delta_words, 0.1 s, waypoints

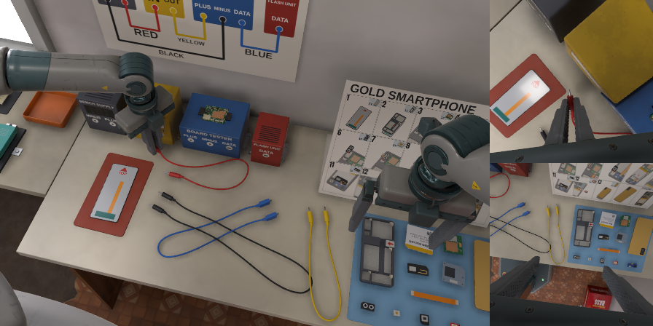R 275 699 301, 0 100 0, 97 0 -22, 128. L -205 910 617, 0 100 0, 70 0 72, 10. Base. Camera 985, 2 85 53, 100 -2 0

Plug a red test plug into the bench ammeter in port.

R right 1 down 1 tipaway 0 L left 31 down 1 away 1 cw 33 close 10 B500500500
